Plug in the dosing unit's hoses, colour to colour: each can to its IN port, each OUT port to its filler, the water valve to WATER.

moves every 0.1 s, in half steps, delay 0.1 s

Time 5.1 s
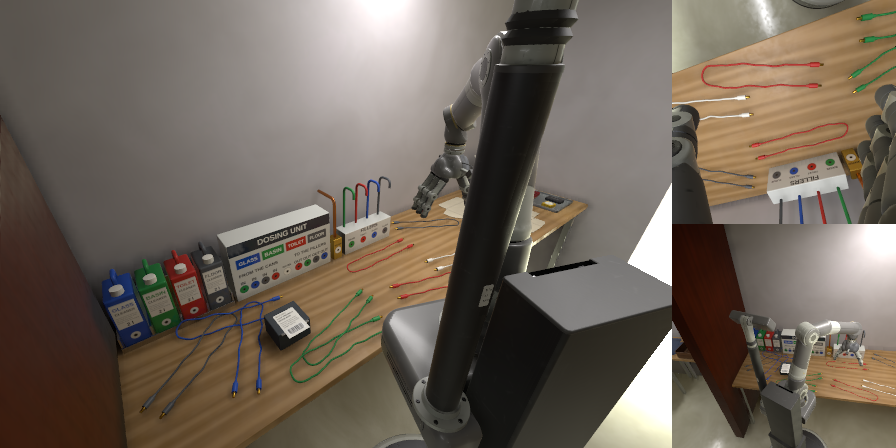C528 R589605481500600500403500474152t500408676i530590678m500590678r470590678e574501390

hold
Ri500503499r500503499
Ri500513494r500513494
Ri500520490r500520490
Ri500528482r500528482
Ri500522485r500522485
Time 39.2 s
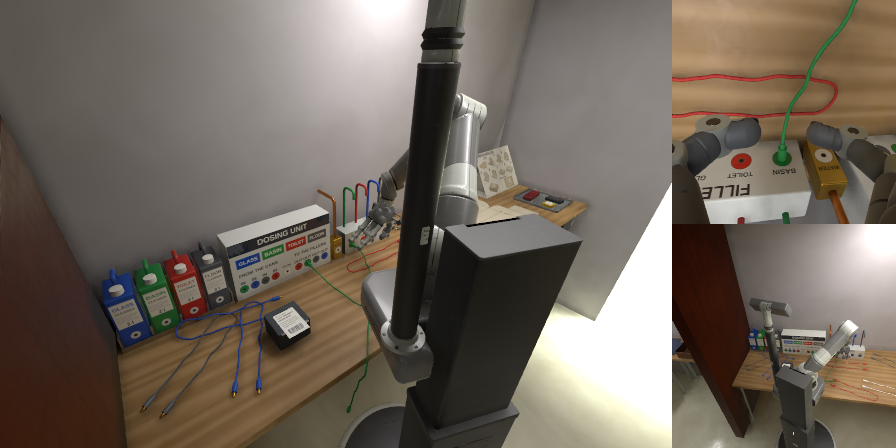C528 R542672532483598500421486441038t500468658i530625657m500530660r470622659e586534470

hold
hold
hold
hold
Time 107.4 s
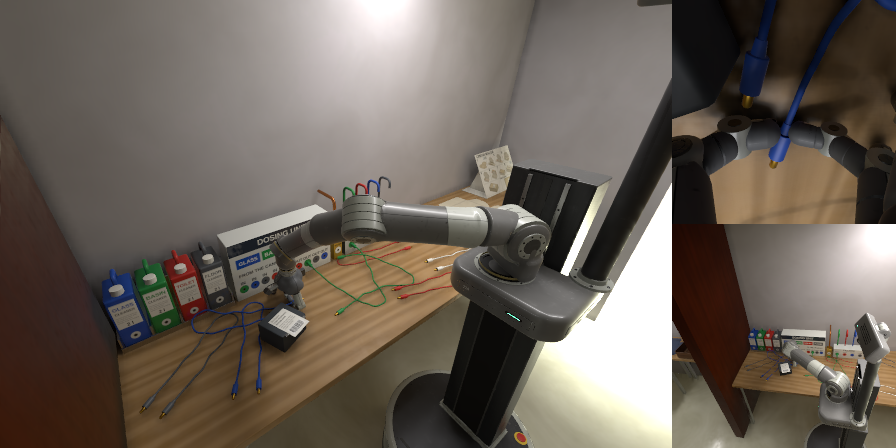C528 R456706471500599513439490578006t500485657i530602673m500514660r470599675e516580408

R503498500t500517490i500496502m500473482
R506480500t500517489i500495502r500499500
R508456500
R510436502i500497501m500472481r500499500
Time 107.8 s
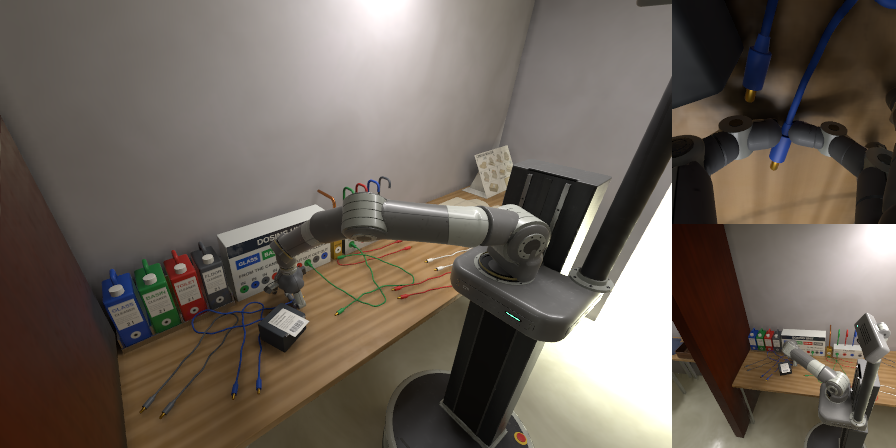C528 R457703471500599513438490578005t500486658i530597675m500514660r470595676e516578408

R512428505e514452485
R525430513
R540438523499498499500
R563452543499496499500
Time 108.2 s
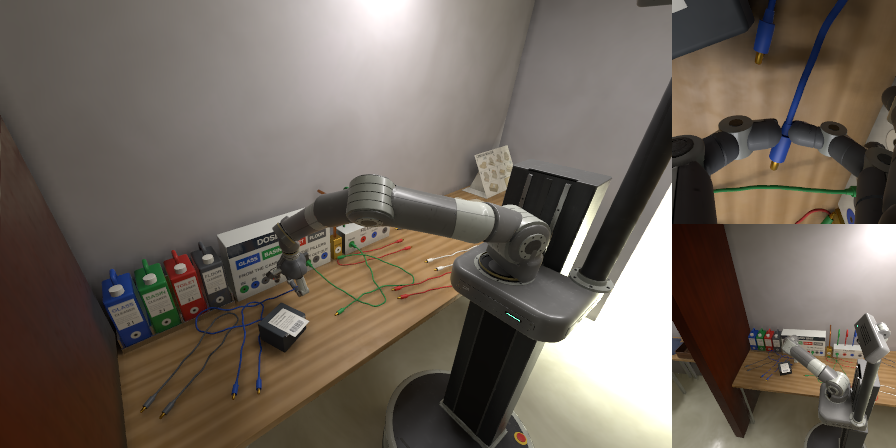C528 R461687473500599513438490578005t500486658i530595676m500514660r470595676e519567405

R583468560
R593478567499498499500
R594480569499496499500
R595480570499496496500
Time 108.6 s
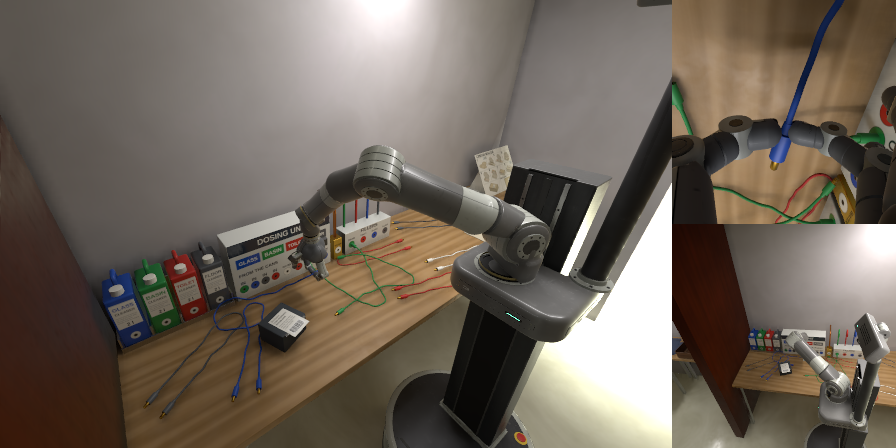C528 R480680486500599512436491576005t500486658i530595676m500514660r470595676e524553412

R597480569499496496500e520464546
R596484567499496499500e523466549
R596486567499496499500
R593490567500494497500
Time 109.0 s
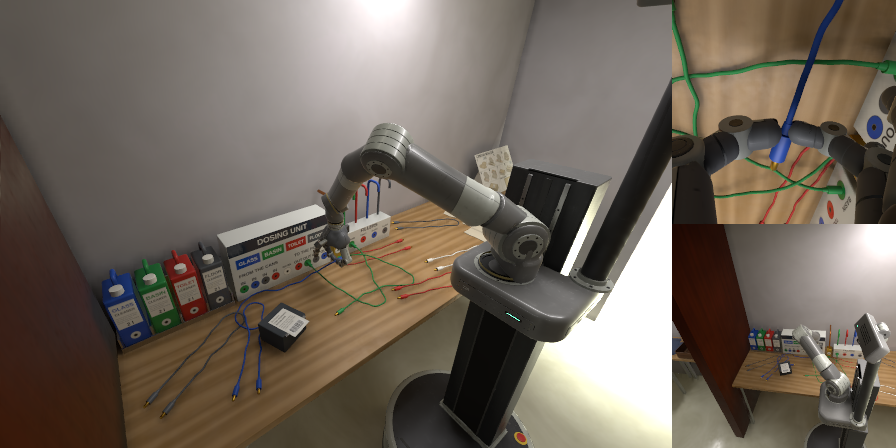C528 R501676502501599511433492574005t500486658i530595676m500514660r470595676e529544423

R587494564500494497500
R585498561500494500500
R586502563500492500500
R586504563501492499500
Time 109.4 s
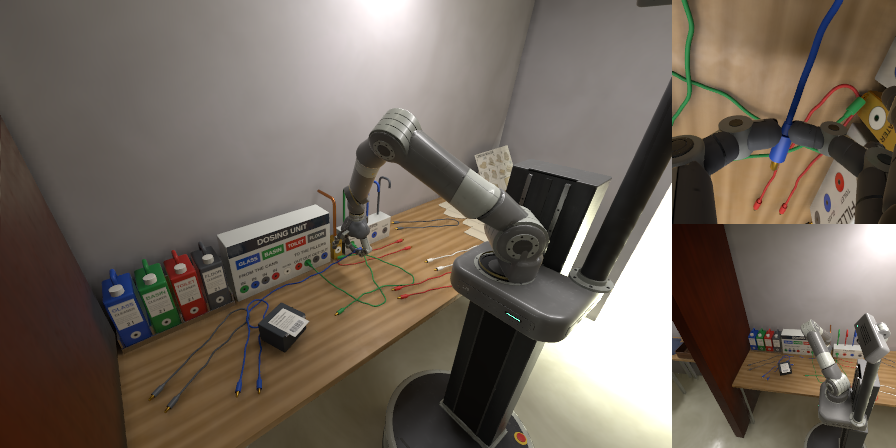C528 R521675516501599511429493570005t500486658i530595676m500514660r470595676e536538437

R587504561501492499500e531494564
R586504560500492500500e535494566
R586504563500492500500e539498567
R587504564500492500500e540500566
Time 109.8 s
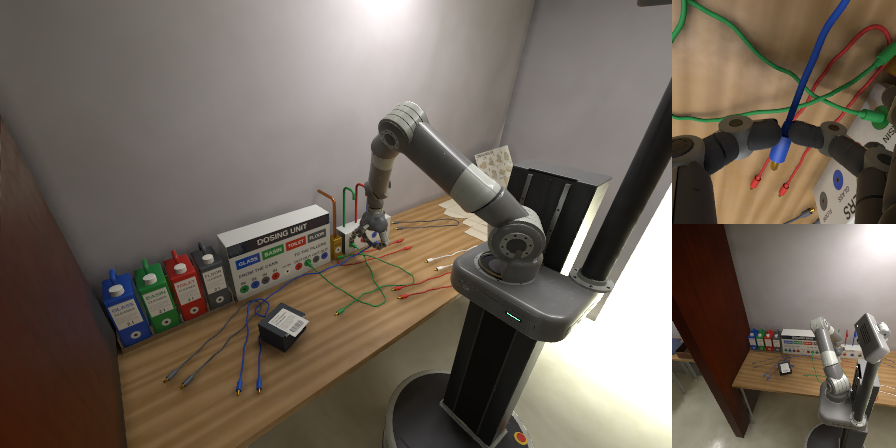C528 R540677530500599511425493566005t500486658i530595676m500514660r470595676e543536452

R586504563500492500500e542502565
R587506561500492500500e546504563
R587506561500492500500e548506562
R587504561503492500500e548508559
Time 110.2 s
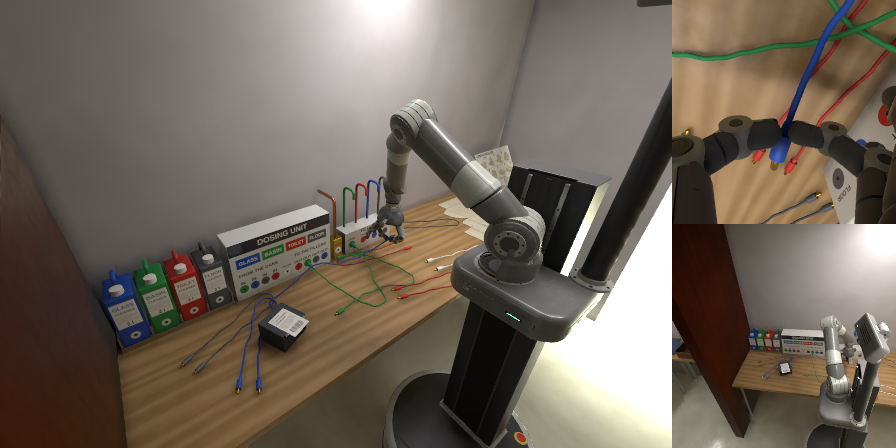C528 R560678544500599511421493561005t500486658i530595676m500514660r470595676e553537467

R586504560503492500500e551512556
R585504561500492500500e552516555
R587504561500492500500e552520555
R587506561500492500500
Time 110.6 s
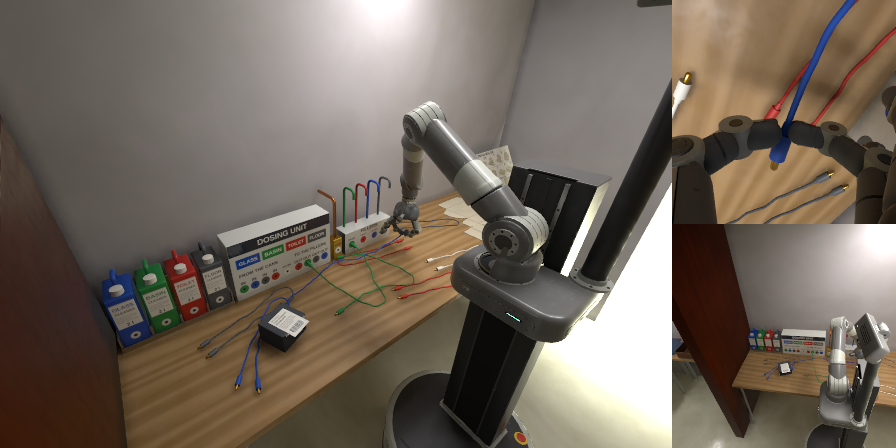C528 R579679558499599511417493555005t500486658i530595676m500514660r470595676e564540480

R586506560500494500500
R583504560503494500500
R578504556503492500500
R561502544
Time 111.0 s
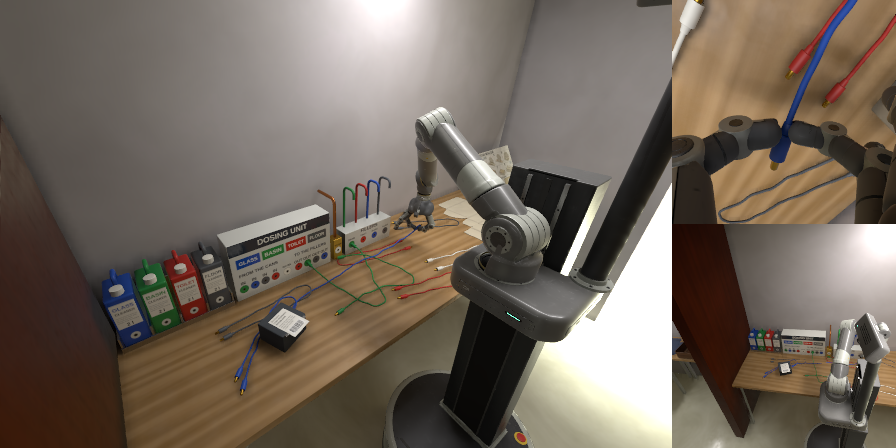C528 R598680571498599511414493550005t500486658i530595676m500514660r470595676e576545491

R542502529500496500500
R521500514
hold
hold
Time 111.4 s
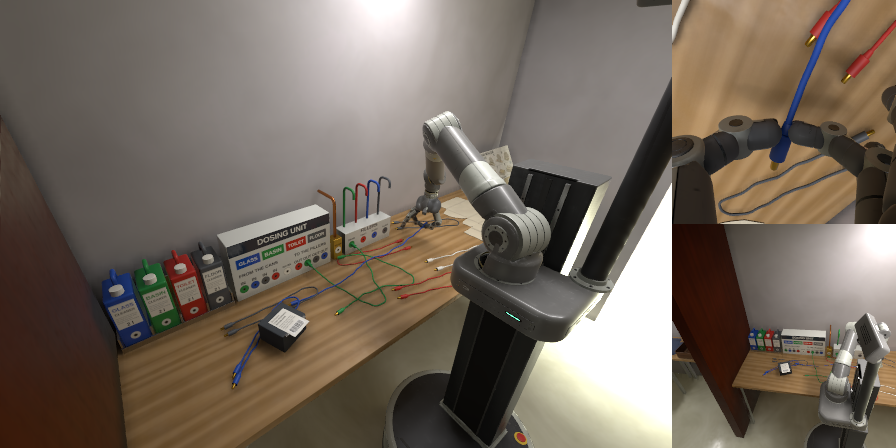C528 R606681577498599511413493548005t500486658i530595676m500514660r470595676e583549497

hold
R489498491501490499500
R476498479500480500500
R461496465500468500500
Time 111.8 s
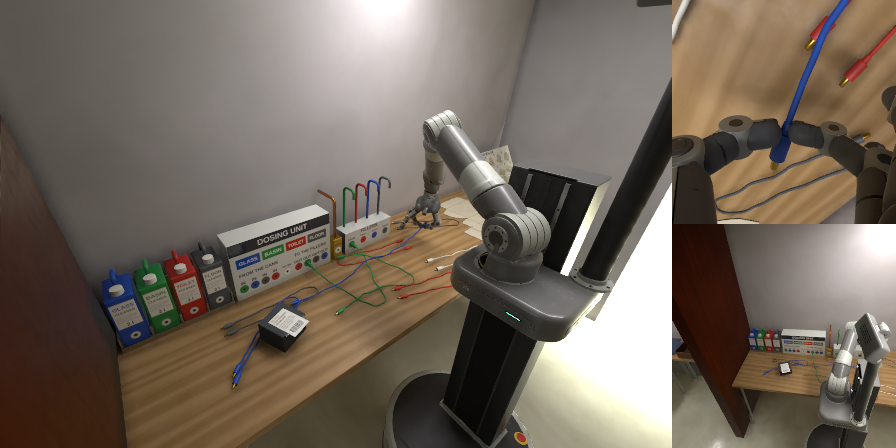C528 R605681576498599511411493545005t500486658i530595676m500514660r470595676e583548496

R450494459500460500500
R444494453500456500500e496468477
R445496450500452500500e496470477
R445496450500450500500e500472479
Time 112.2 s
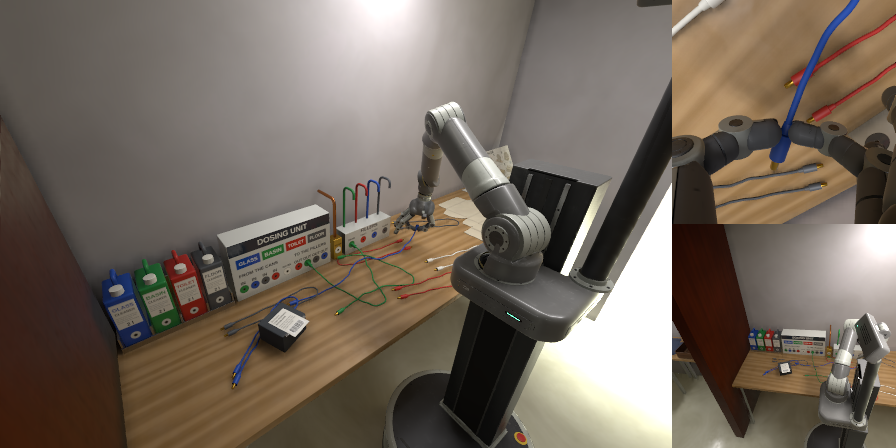C528 R593680566494599510401493513005t500486658i530595676m500514660r470595676e583541492

R443494452499452501500e500474479
R440496452499452501500e500476482
R440502457500452500500
R438518475500452500500
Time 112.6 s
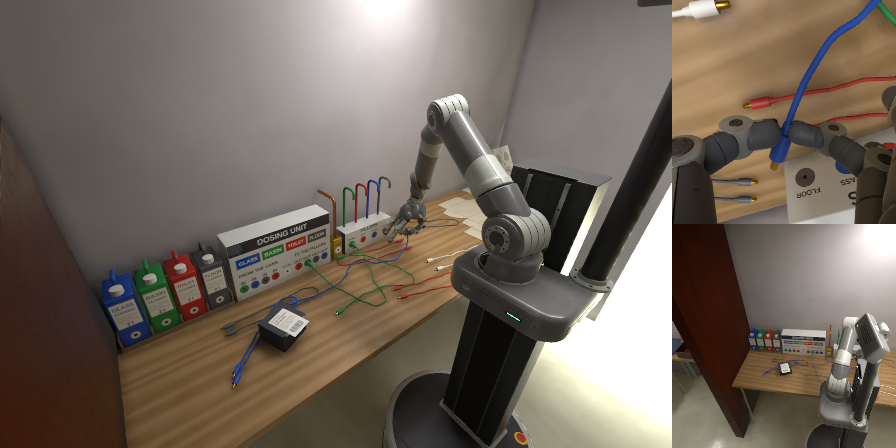C528 R580679555491599507404493475005t500486658i530595676m500514660r470595676e582535487

R438536497500454500500
R439554522499460501500
R443562541499468501500
R452554548500480500500
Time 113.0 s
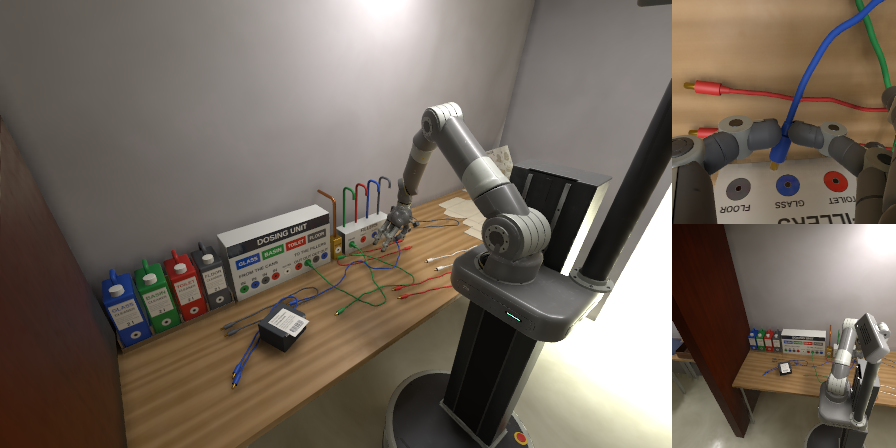C528 R566688556489599503417493444005t500486658i530595676m500514660r470595676e580541490

R459538545501490501500
R468526539501496501500
R478518533
R486508518
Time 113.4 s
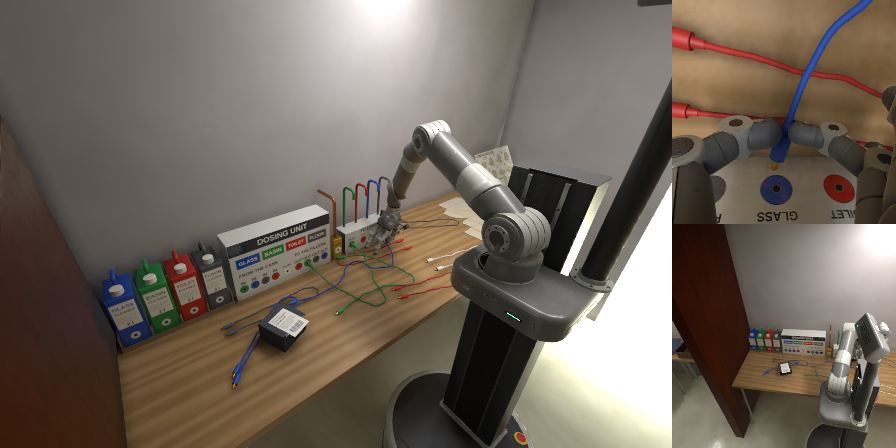C528 R558696565489599502422493438005t500486658i530595676m500514660r470595676e576555497

R496502504
R500498500
hold
hold
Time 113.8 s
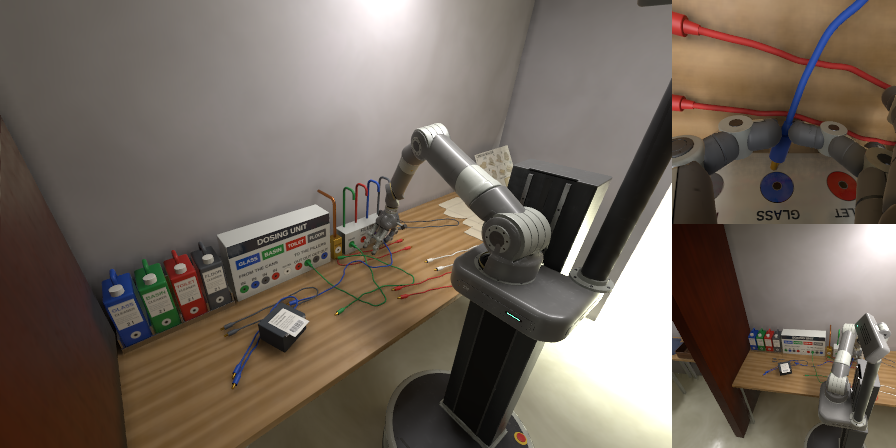C528 R556697567489599503422493438005t500486658i530595676m500514660r470595676e575557498

hold
R500498503503496500500
R498498507504492502500
R497498508503490503500
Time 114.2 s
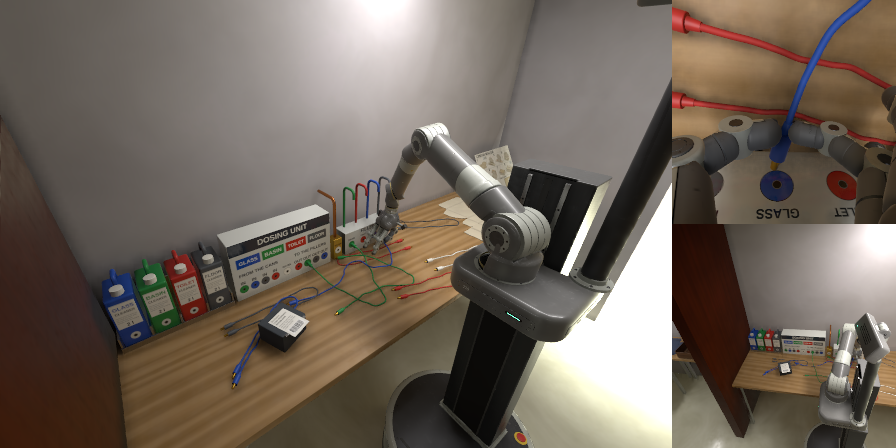C528 R556697567489599503423493437005t500486658i530595676m500514660r470595676e576557498

R494498508503490503500
R495498507501492501500
R497498508503492500500
R495498510504492502500
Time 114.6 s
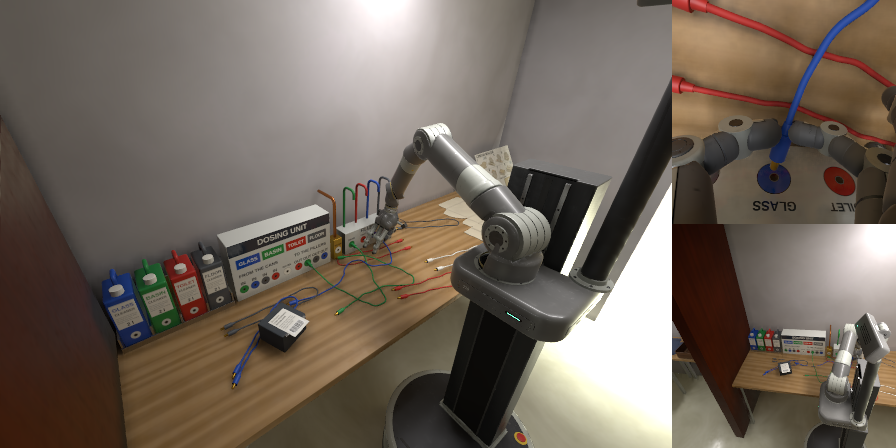C528 R555697570487599504428493431005t500486658i530595676m500514660r470595676e577557499

R494498508503492503500
R492500510
R491502511
R491504511500498500500
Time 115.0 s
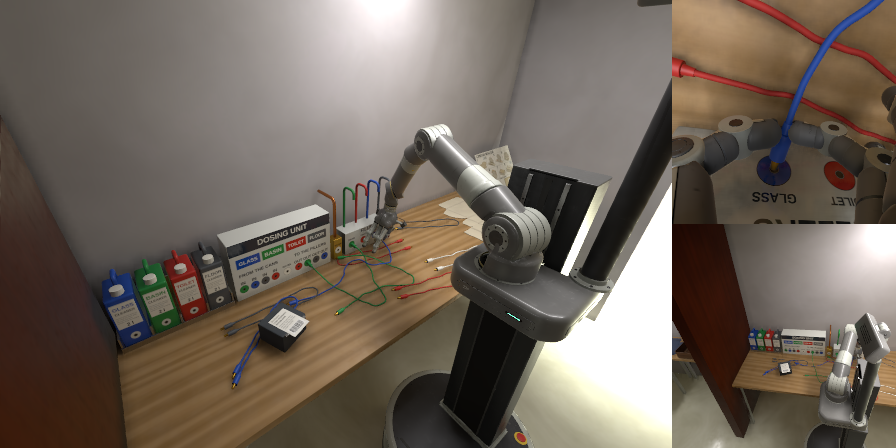C528 R553697572485599505431493428005t500486658i530595676m500514660r470595676e578558500

R491504511
hold
hold
hold
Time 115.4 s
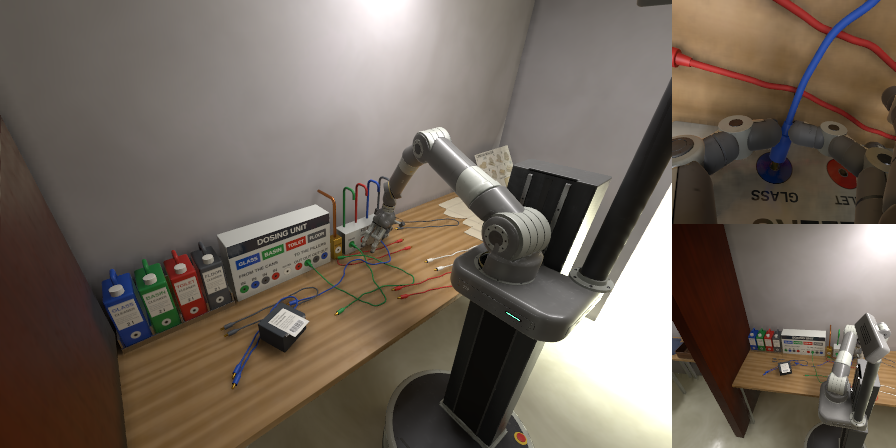C528 R552697573485599505432493427005t500486658i530595676m500514660r470595676e578561500

R498494504501504501500
R497488508501506501500
R495484512503506503500
R494482514
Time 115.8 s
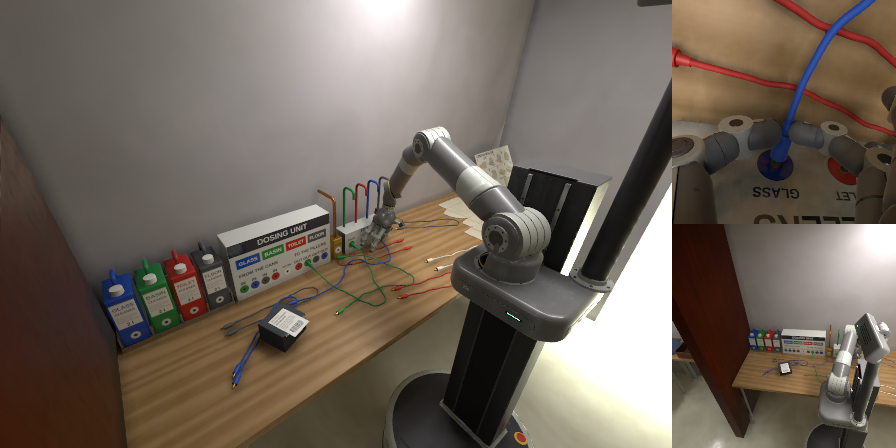C528 R552697574485599506430493429005t500486658i530595676m500514661r470595676e578560500

R489484512501504501500
R485488513
R482488516
R482486519504500502500
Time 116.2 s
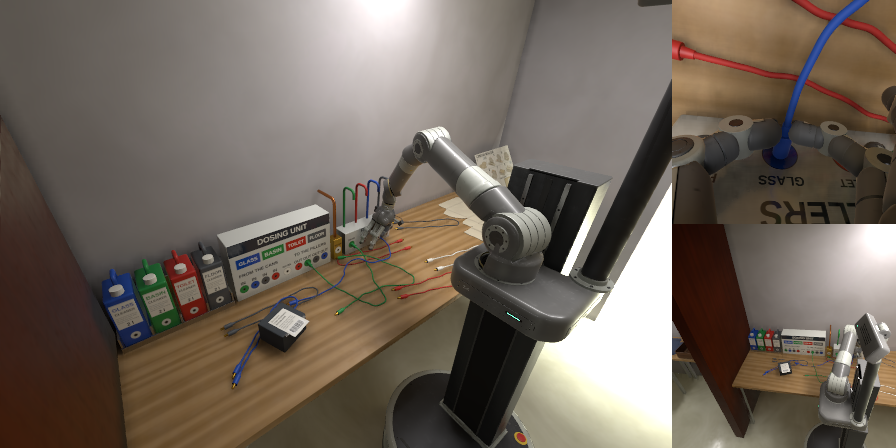C528 R551695576485599506428493431005t500486658i530595676m500514661r470595676e577560500

R484486518
hold
Rt500518489i500499500
hold
R485486516
R488490511
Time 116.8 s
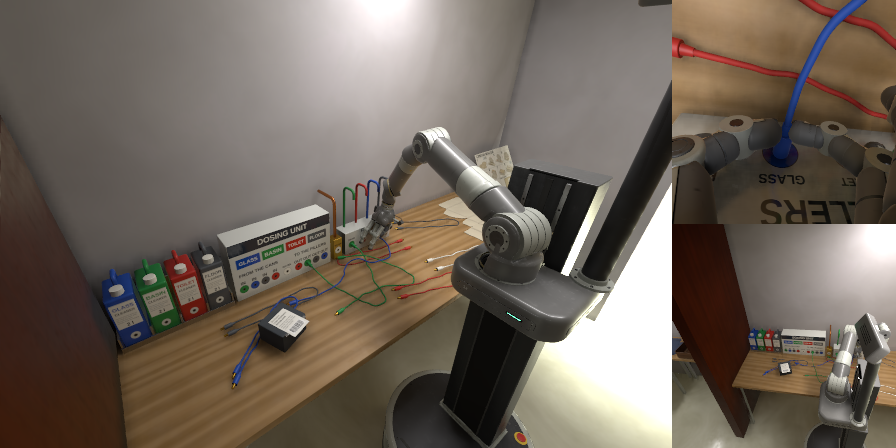C528 R551695576484599506428493431005t500486658i530594676m500514661r470595676e577561500

R494494505t500518488m500471479
R500496500501500501500e500494497
R503498494e497496497
R503500494
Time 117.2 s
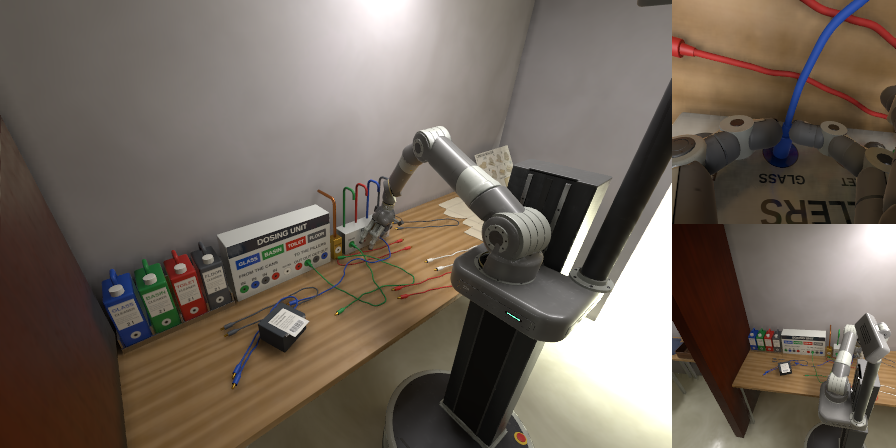C528 R551695576484598507428493431005t500486658i530594676m500514661r470595676e577560500

hold
hold
Rt500517488i500501500m500471480
Rt500510492i500508496m500481486r500508496
R501498499t500495498i500517491m500500495r500517491
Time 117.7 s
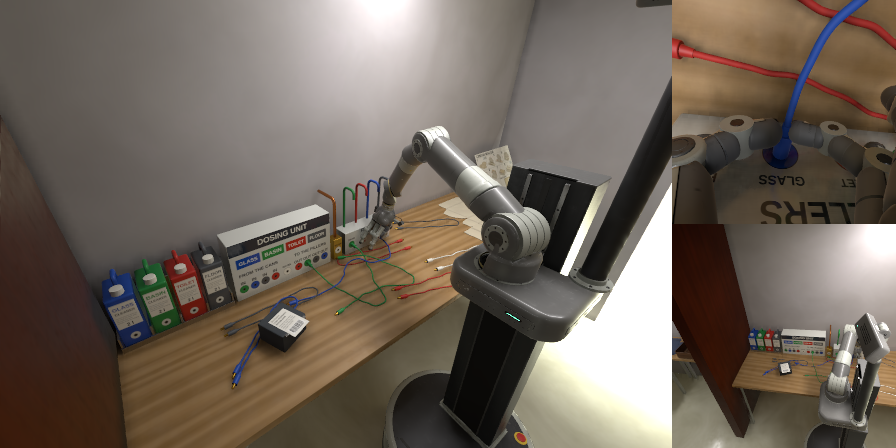C528 R551695576484598507428493431004t500486658i530595676m500514661r470595676e577560499

Rt500484500i500522487m500514499r500522487
Rt500481501m500517499r500520487
R503494497t500483502i500514490m500517501r500515489
R506482495t500492501i500510492m500507501r500509492
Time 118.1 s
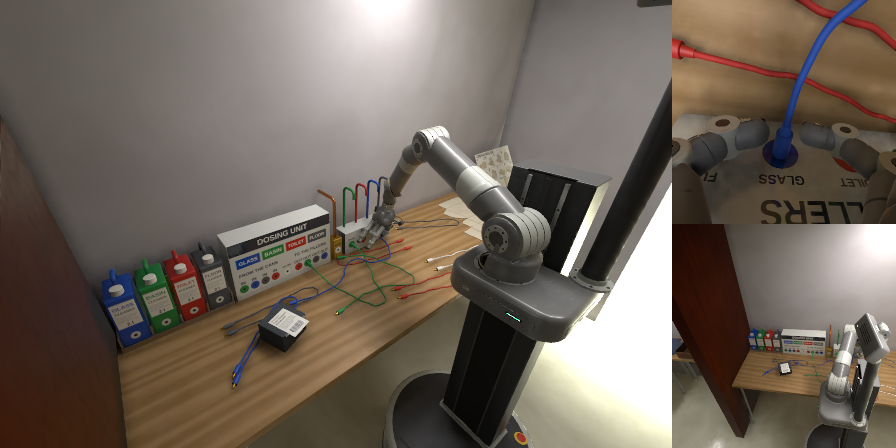C528 R551695575484598507428493431030t500472658i530616664m500526660r470618663e577560499

R509466492t500498500r500504496
R515458487t500501499r500503497
R522456480497504500500m500499500r500505496
R537454464494506500500
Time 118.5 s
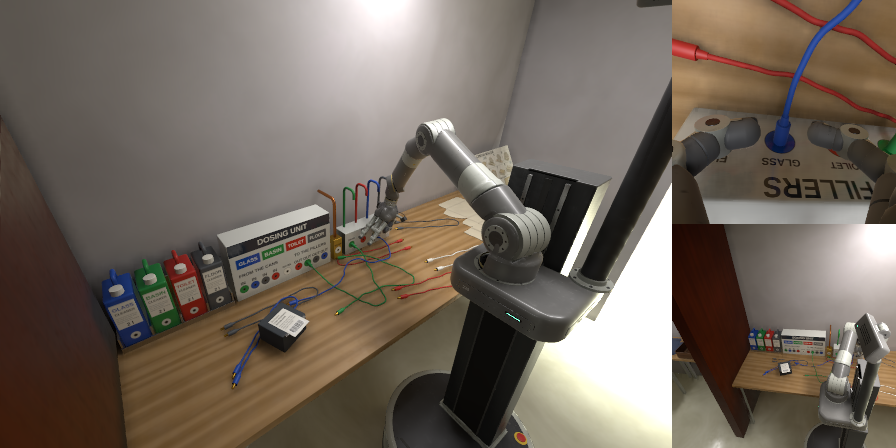C528 R554687573484598508428493431039t500468658i530624657m500530660r470621660e579553497

R551450446493508501500r500504497
R560448435490512501500r500501499
R562452434489512502500
R548462449490508501500
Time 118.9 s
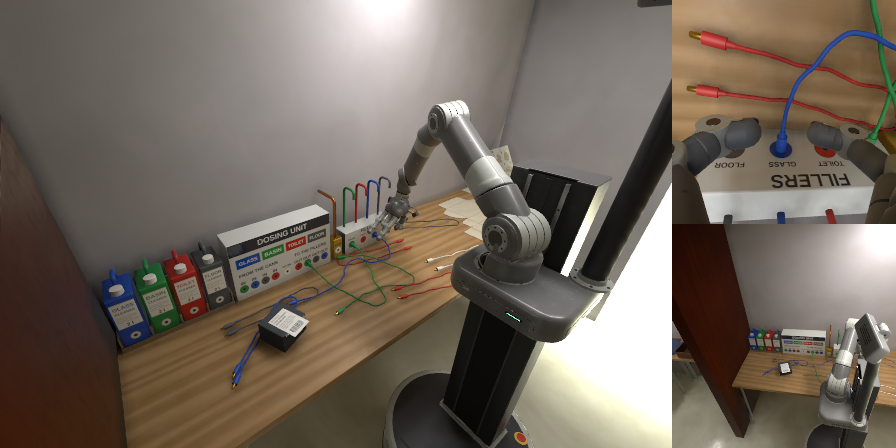C528 R565676561483599504423489438038t500468658i530624657m500530660r470625657e585539491

R533474465493506501500
R516488482
hold
hold
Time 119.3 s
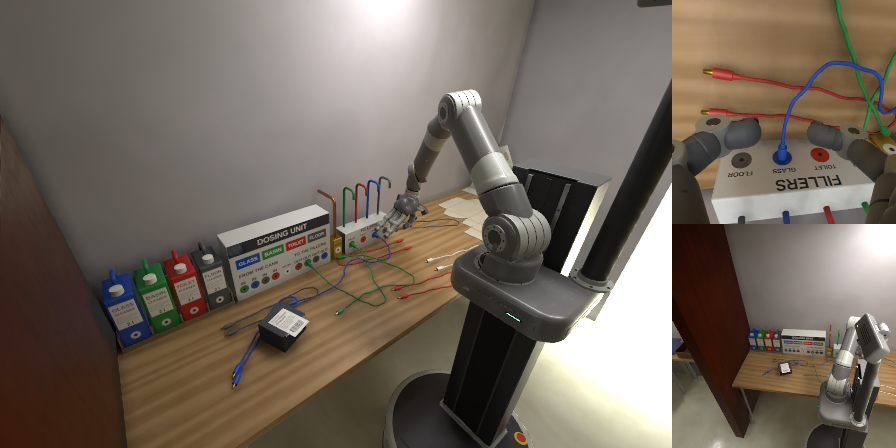C528 R572672554482598501421486441038t500468658i530624657m500530660r470623658e590532486

hold
R481500485499492499500
R458502468500482497500
R430506452501472499500e467492481
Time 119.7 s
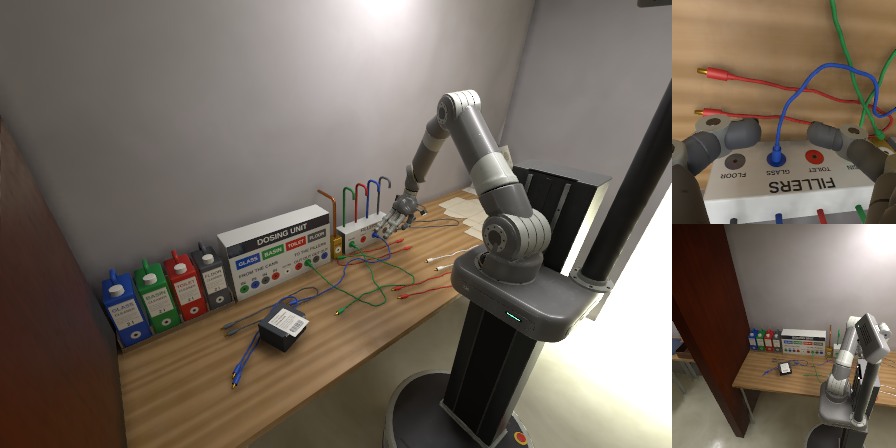C528 R569672552483599499423486437038t500468658i530624657m500530660r470623658e589532486

R414506440501464499500e459492478
R404508433500460497500
R400508428501458499500
R399508427501458499500
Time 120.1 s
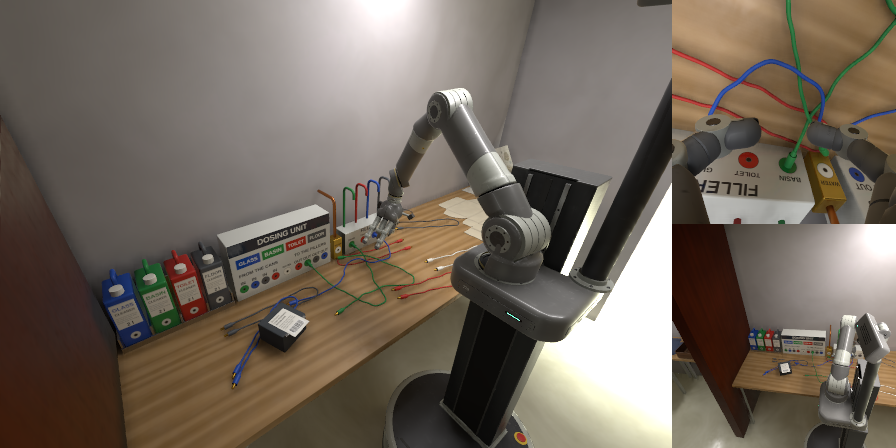C528 R549674539485599496444488418038t500468658i530624657m500530660r470623658e581530481

R400506428501458499500
R399508430500458500500
R399508430500458500500
R400508428501458499500
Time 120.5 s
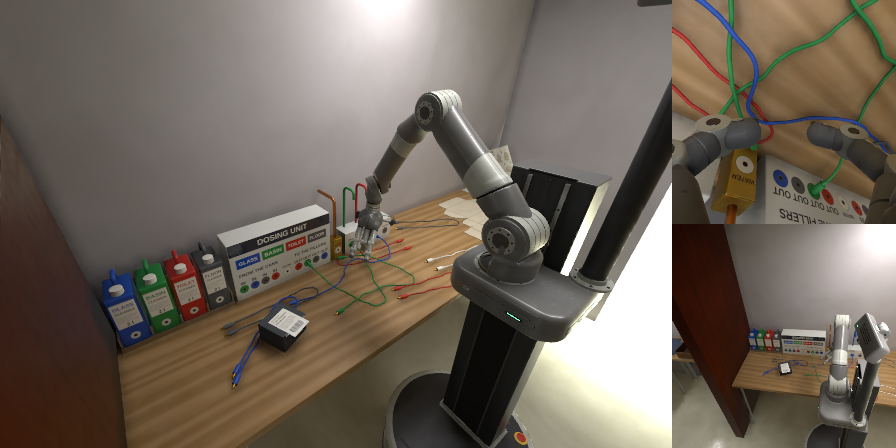C528 R527675522488599492473489404038t500468658i530625657m500530660r470623658e571530476

R400508428501458499500e446514470
R400508428501458499500e450518475
R399506430501458501500e460520485
R399506430501458501500e458524484
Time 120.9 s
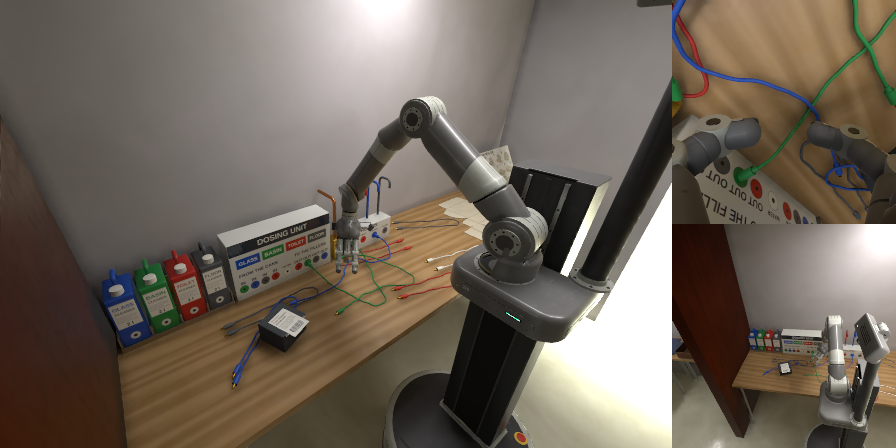C528 R507677508492599490502490400038t500468658i530625657m500530660r470623658e560533470

R400506428501458501500
R399508427503458500500e454534485
R399508430503458500500e454538488
R400508431501458501500
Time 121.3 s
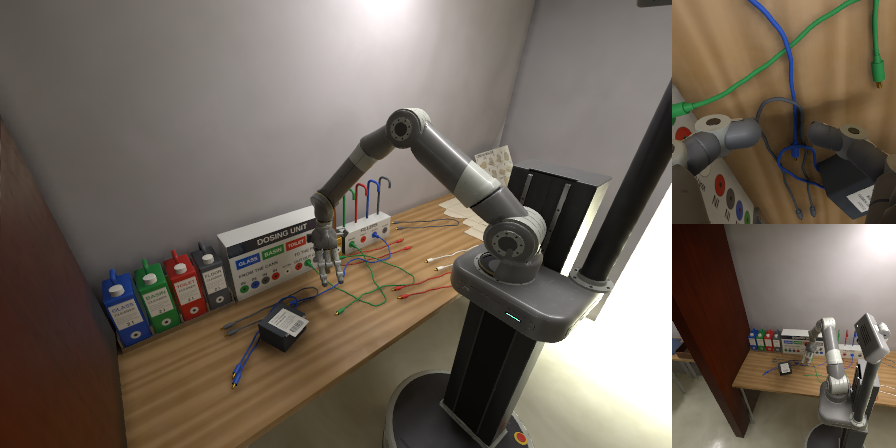C528 R482679490495599489538492408038t500468658i530625657m500530660r470623658e550540466

R403512431501458501500e454550488
R421530442501466501500e459556494
R441546459501476501500
R469552477501486501500
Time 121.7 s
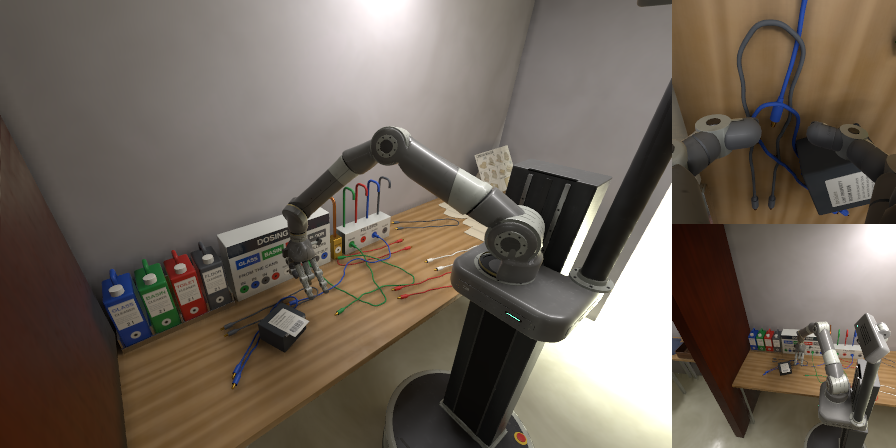C528 R463684477499599489563493423038t500468658i530625657m500530660r470623658e539551463

R489546491
R500526500
hold
hold
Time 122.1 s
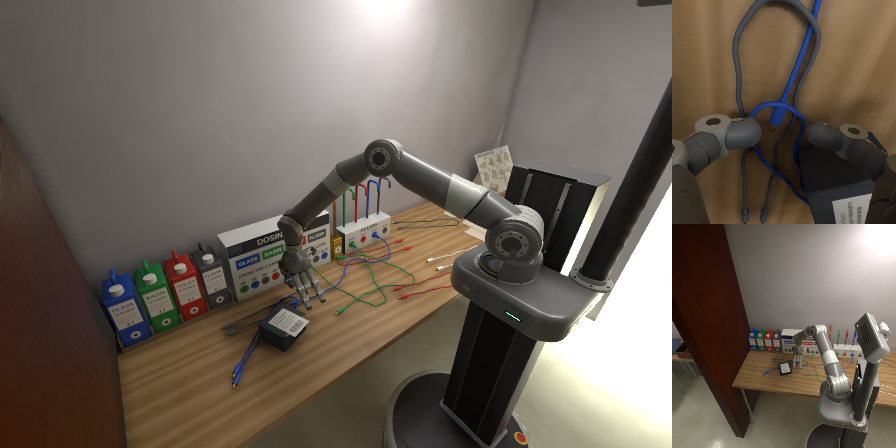C528 R460692474499599490566493425038t500468658i530625657m500530660r470623658e534560462

hold
R519496512500498500500e517490519
R541492528500496500500e532482536
R566486546500494500500e548472548
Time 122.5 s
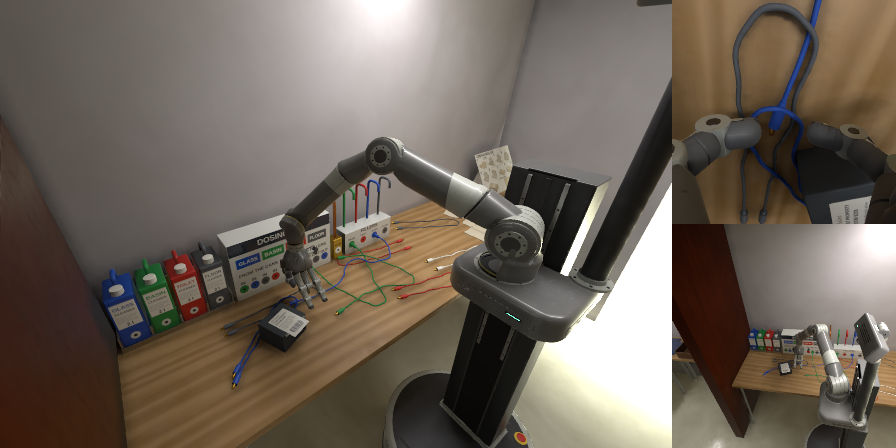C528 R462691476499599490567493426038t500468658i530625657m500530660r470623658e536559464

R581482554500492500500e562468557
R589478560501490499500e573468560
R596480564501490499500e578472559
R596480564501490499500e579472552
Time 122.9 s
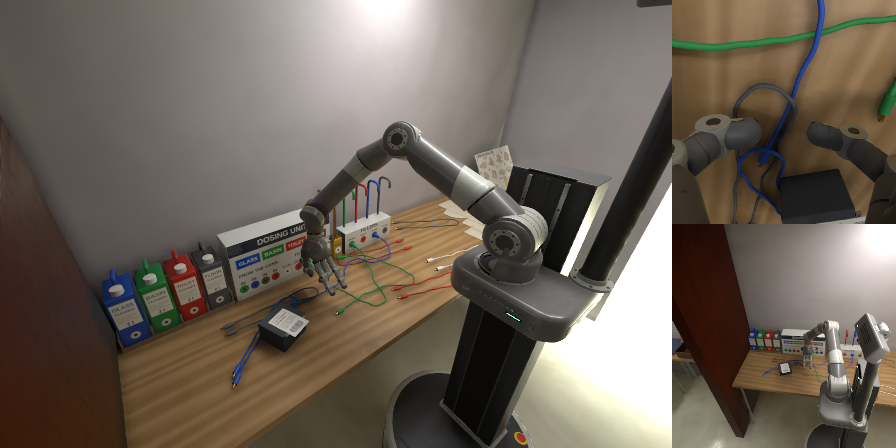C528 R478688487499600491571494430038t500468658i530625657m500530660r470623658e549551476

R593484564500490497500
R579506555500492497500
R562530541501494499500
R536544522
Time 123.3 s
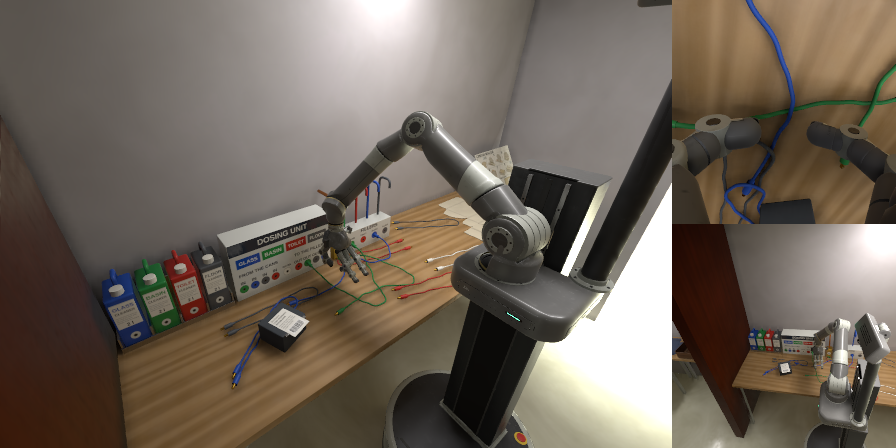C528 R500687502500600492577495436038t500468658i530625657m500530660r470623658e564546485

R511542509
R501524501
hold
hold
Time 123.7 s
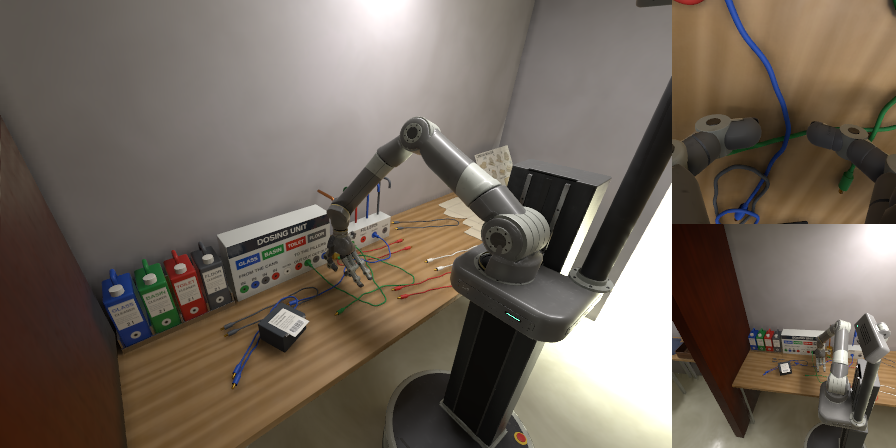C528 R503694504501600492577494436038t500468658i530625657m500530660r470623658e565551488

hold
hold
R499518499499494499500t500505500m500495500
R500536497499486499500
